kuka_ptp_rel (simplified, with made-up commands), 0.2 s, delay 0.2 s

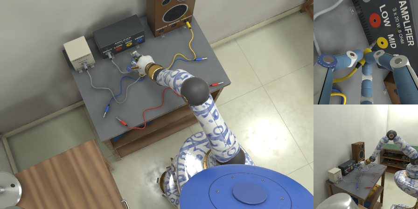R joints -18 41 -3 111 -6 -25 66, 669 177 68, 76 24 -60, 55 -74 40, 6, tips 0 -14 146, 6 3 143, -10 8 145. Torso joints 552. Base. Camera -1 332 1570, 27 -11 -96, -36 -93 0

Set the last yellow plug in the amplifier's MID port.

PTP_REL {A1 -6.64, A2 2.22, A3 -6.17, A4 -2.09, A5 10.28, A6 2.09, A7 -1.51}
GRIP(0.0)
